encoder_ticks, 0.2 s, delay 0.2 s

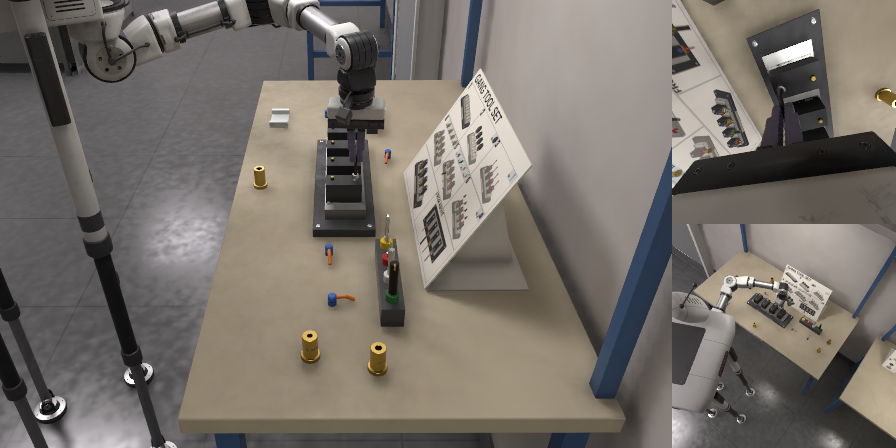R joints 0 102 93 88 79 89 32, 645 -389 998, 3 3 -100, -86 51 -1, 5. Torso joints 676. Base. Camera 122 -1378 1610, 35 74 -57, 90 -44 0
2051,3213,3109,3054,2949,3057,2418,5,676,0,0,2048

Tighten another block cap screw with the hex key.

2051,3212,3110,3054,2950,3057,2418,19,676,0,0,2048
